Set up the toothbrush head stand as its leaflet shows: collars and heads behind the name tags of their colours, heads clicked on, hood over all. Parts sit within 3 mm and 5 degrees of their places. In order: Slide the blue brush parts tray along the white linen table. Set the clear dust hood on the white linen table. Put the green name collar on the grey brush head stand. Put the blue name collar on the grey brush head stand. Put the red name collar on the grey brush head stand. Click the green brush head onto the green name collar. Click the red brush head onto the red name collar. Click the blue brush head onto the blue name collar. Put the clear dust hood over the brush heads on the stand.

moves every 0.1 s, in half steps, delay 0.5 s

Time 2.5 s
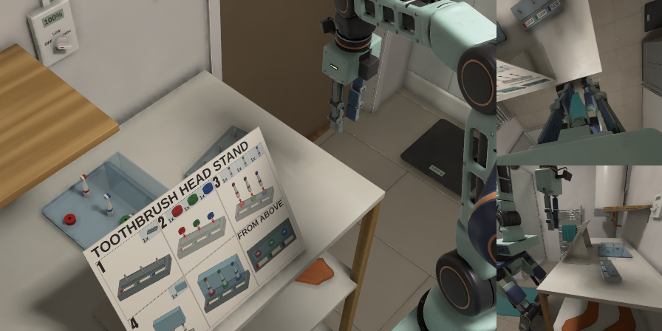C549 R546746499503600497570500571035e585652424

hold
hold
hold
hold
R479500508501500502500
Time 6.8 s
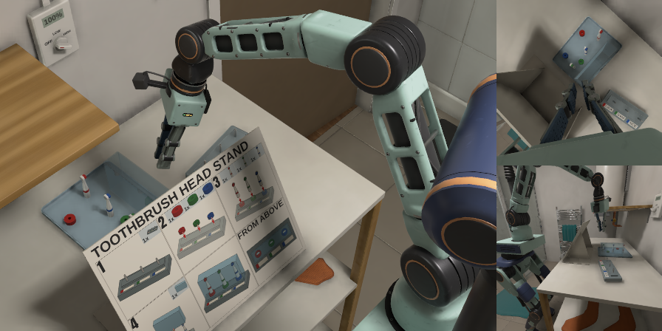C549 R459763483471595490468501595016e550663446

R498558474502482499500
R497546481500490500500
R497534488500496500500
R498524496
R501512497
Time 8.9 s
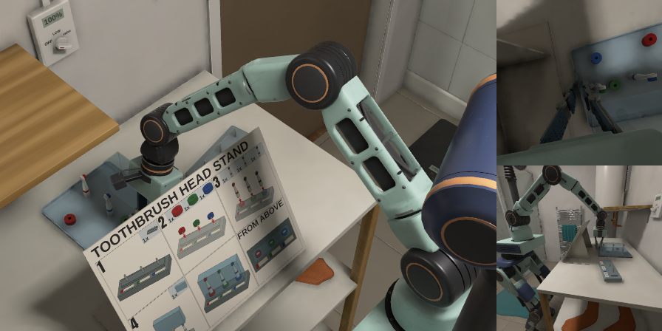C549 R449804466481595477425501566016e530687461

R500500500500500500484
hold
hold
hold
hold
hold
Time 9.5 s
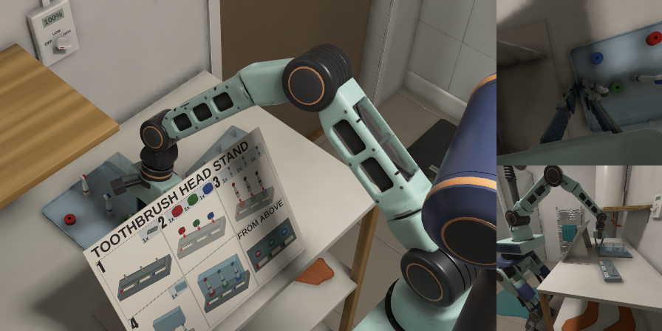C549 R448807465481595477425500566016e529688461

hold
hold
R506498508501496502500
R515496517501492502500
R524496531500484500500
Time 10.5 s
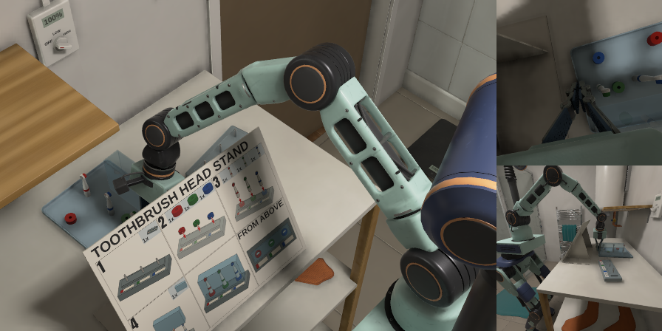C549 R450807467481595477423500563002e531688462

R513500518500490500500
R509502513500494500500
hold
R502500504
hold
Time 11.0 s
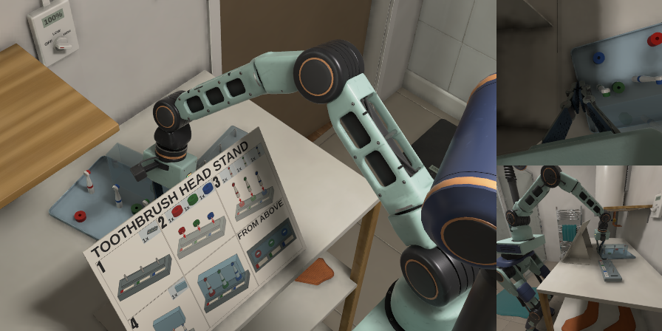C549 R457806477486595474412500547002e535691469

hold
R500500500500500500510
hold
hold
hold
R500496500
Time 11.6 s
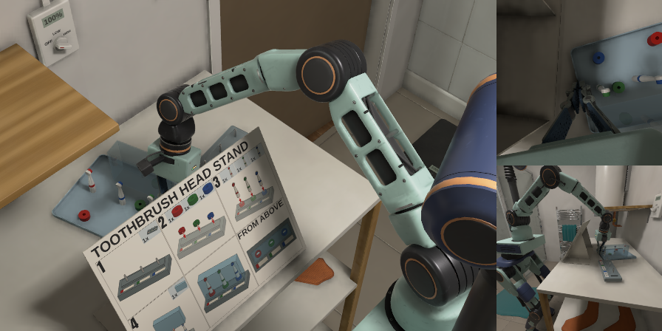C549 R459807480487595473410500543002e536692470

R501482502
R503464505
R504440509
R505426511
R504448507
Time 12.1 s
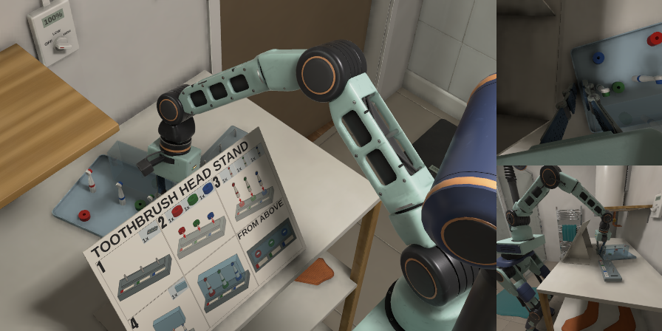C549 R459807480487595473410500543016e536692470

R501484502500498500500
hold
R500502500500500500500
R500498500500502500519
R501484502500508500500
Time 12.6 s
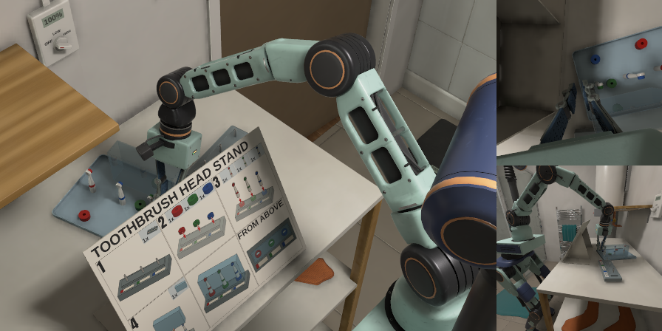C549 R460794482487595473410500543016e539686468

R503468505502514499500
R504456509502524499500
R502448513501534497500
R500444518501544497500
R498442523501552497500
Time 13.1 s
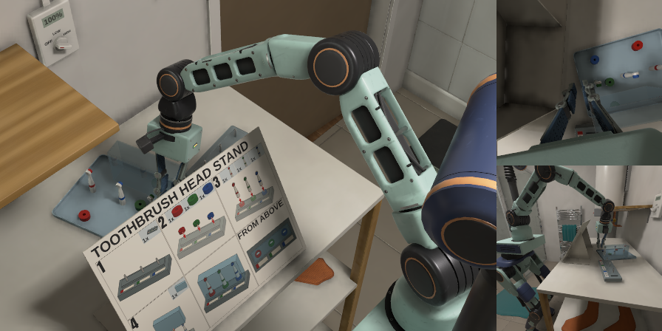C549 R460792482487595473410500543017e540685468

R495446527501558497500
R493450530499562498500
R489460532500564500500
R487468533500564500500
R485478534500564500500
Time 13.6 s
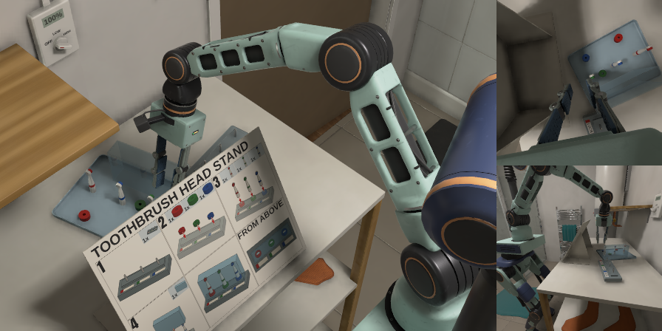C549 R461780485481596479425500566035e544677462

R483488533500562500500
R481502529500560500500
R482518527501554502500
R483530524501546502500
R484534521501538502500
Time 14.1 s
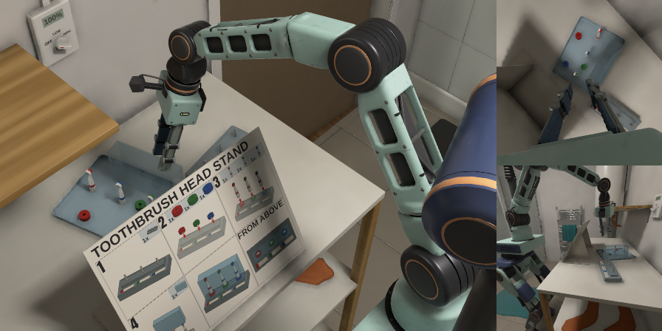C549 R459768493473596493474500597035e545670453

R484538517501528502500
R488538512501520502500
R493530508
R495520503502504499500
hold
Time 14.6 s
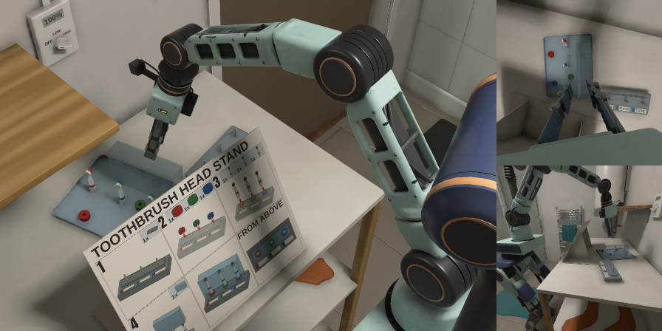C549 R454769501472596507526501596035e539670449

R500502500
hold
hold
hold
R500500500500500500524
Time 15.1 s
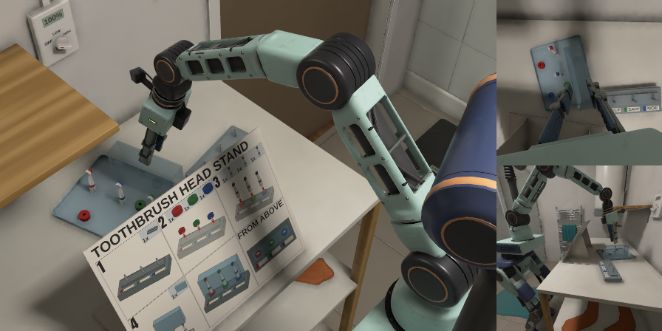C549 R451778504473596512542500591035e534674449

hold
hold
hold
R500502500
R499510503
R500518504500502500500
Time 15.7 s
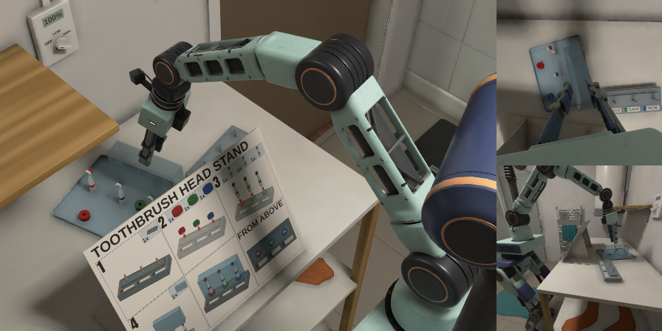C549 R451778504473596513542500591038e534674449

R497528504
R495532503500502500500
R493536504
R493534504
R495530503
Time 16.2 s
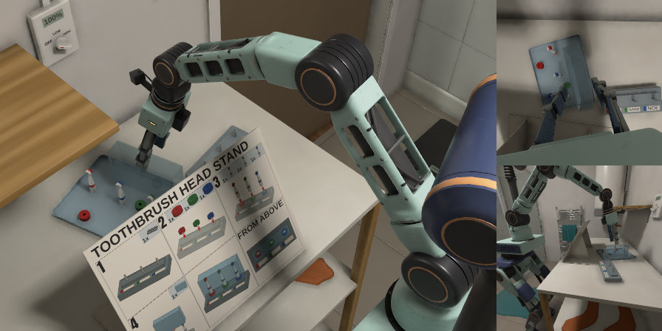C549 R451779504473596513542500591059e533675449

R496524502
R496512502
hold
hold
hold
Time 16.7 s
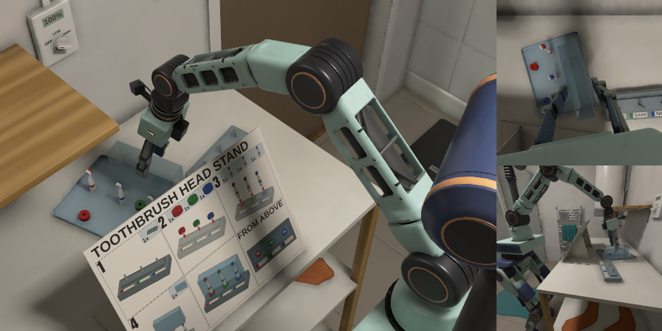C549 R450788506474596513543500590059e530679452

hold
R502500499500500500460
R502500499500500500460
R500500500500500500460
R498500501500500500460
R500500500500500500490
R500500500500500500490
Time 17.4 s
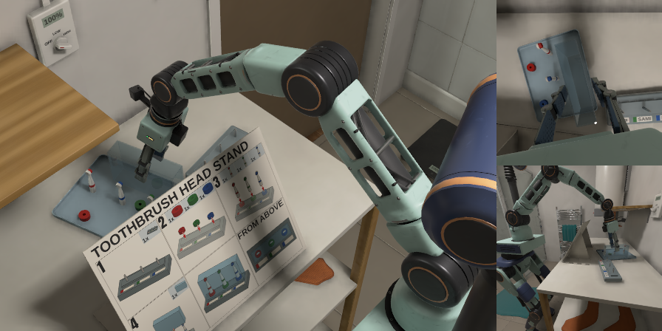C549 R449791506474596513543500590059e529681453

R500500500500500500490
hold
hold
hold
hold
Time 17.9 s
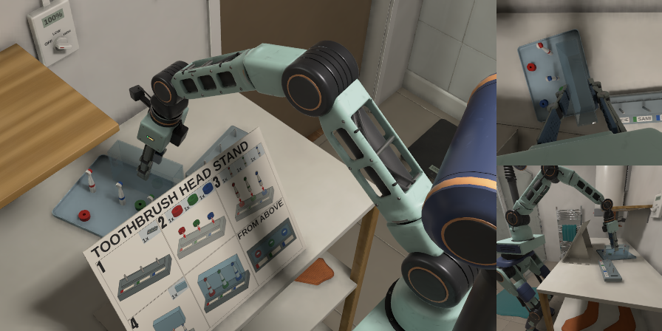C549 R449791506474596513543500590041e529680452

R500488500
R500472500
R502456504
R505448511
R519450531
R535454552500502500500
R548462575
R555470589500502500500
R561480597500504500500
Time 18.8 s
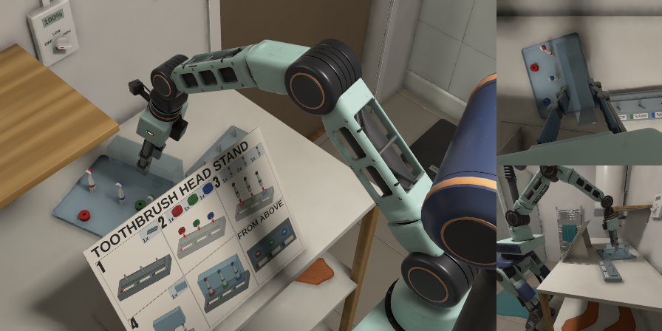C549 R449785506474596513543500590041e530678451

R564488598
R565494600
R565500600501502502500
R563508596
R562516594500502500500
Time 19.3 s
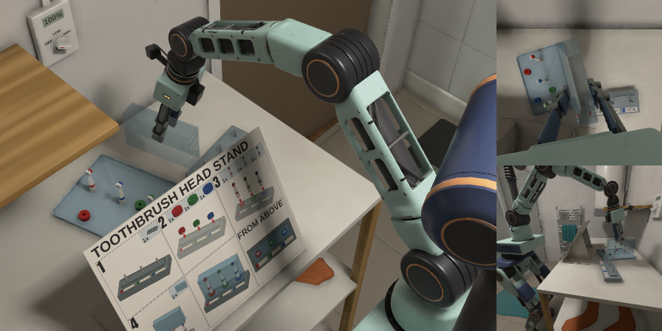C549 R459774521474596513544500590041e537677457

R556528586
R550540575503502501500
R543544559503504501500
R533544544
R522544531
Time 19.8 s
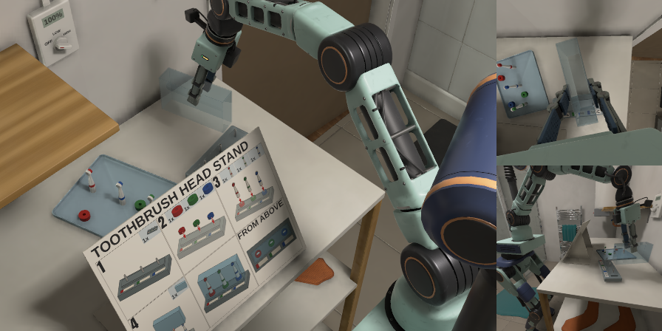C549 R477773548474596513546501589041e545685470

R514540520
R506530508
R502522504
R500516500
R500512500
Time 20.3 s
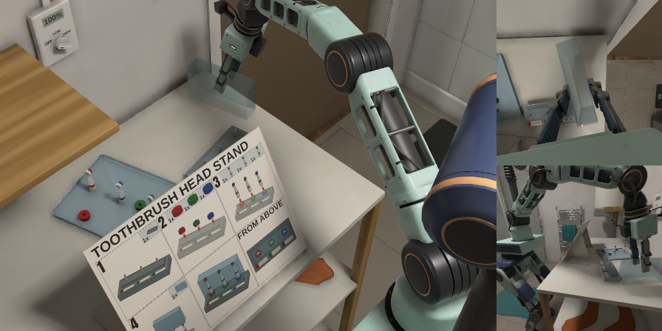C549 R489783567474596513548501588041e548699482

R500510500
R500514500
hold
hold
R500516500500500500517
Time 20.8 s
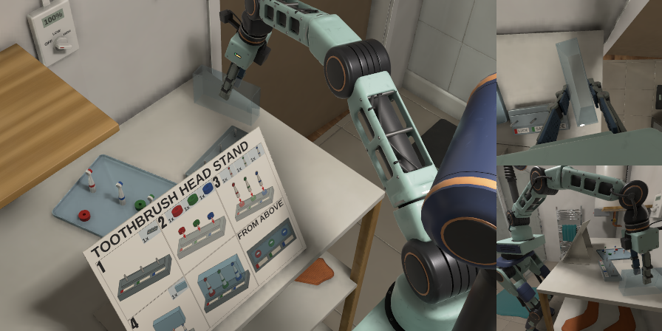C549 R491792570474596514548500588041e549704485

hold
hold
R500498500
hold
hold
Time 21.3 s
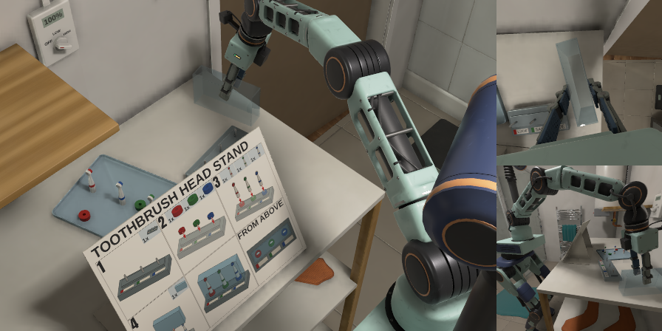C549 R491792569474596514548500588041e548704485

R502490499
R505474497
R505454493
R505440487
R489434472
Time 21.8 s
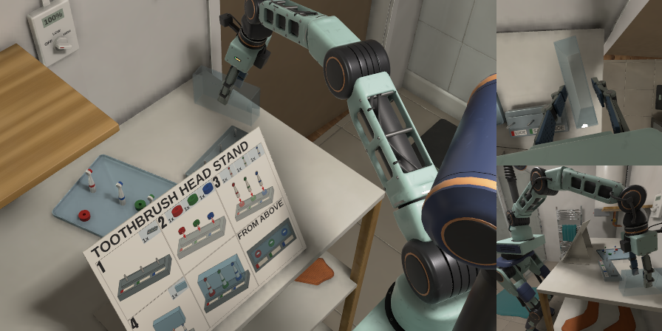C549 R491794570474596514548500588058e548704485

R466438450498498501500
R441454431
R428472422499496498500
R419486417
R417496414500496500500
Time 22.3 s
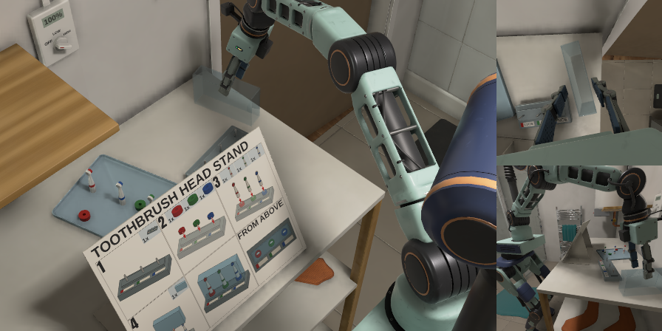C549 R492785568474596514548500588059e550698482

R418502411500496500500
R421506412499496498500
R420510410497496499500
R420516410498496501500
R429522410500496500500
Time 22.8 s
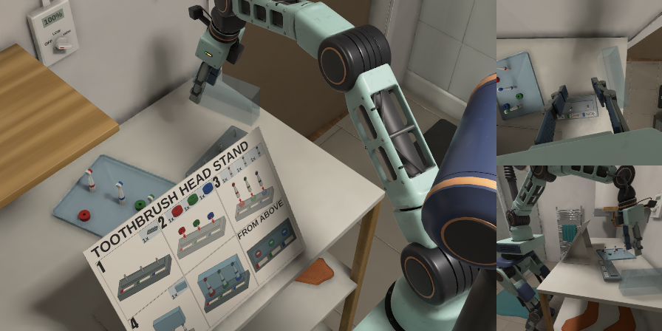C549 R474774547474596514546500589058e544686471

R436528402500494500500
R454534402500494500500
R477536407500494500500
R493538419499494503500
R501540430
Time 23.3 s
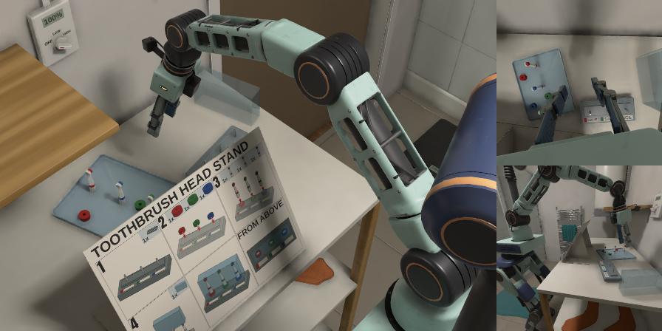C549 R453777523474596512543500591058e534683460

R503540447500496500500
R501540462
R500534478
R500524491
R500516496
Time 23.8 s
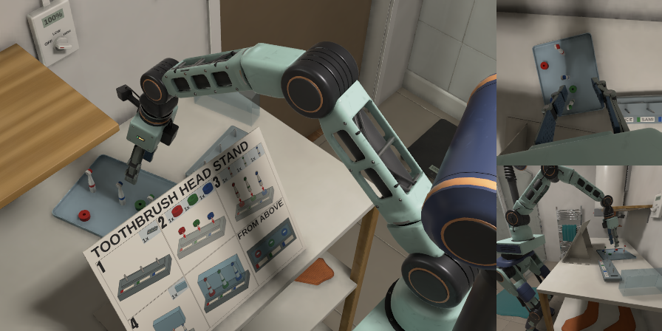C549 R445786499472595511538500593058e529679450

hold
hold
hold
hold
hold
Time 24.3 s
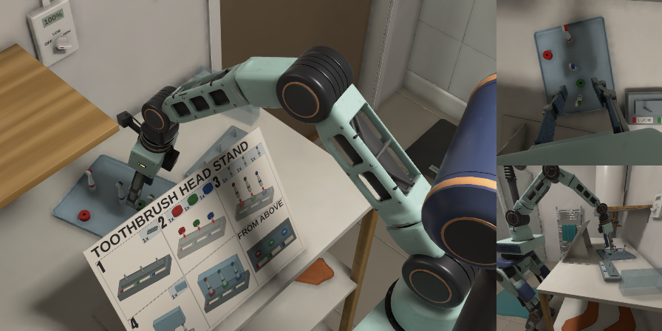C549 R445795491473596511536500593059e527679448

R499512503500498500476
R498524505
R495534507
R493536504
R494534501
R496528502
R496514502
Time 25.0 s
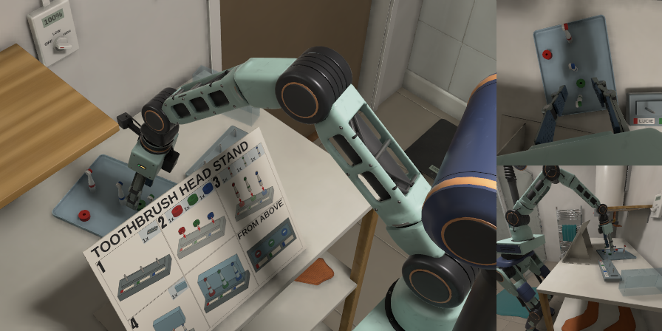C549 R445796491472596511536500593057e526680448

hold
hold
hold
hold
R500500500500502500465
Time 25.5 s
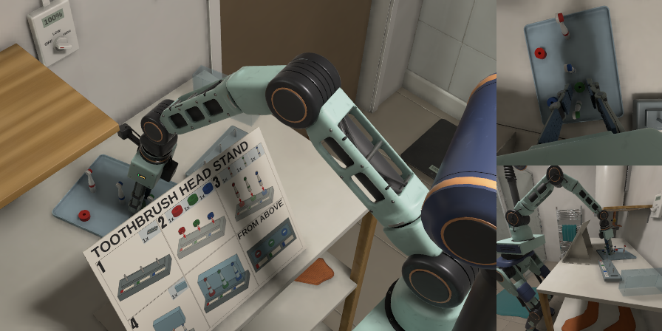C549 R443805493473596511535500594035e523685451

hold
hold
hold
hold
hold
hold
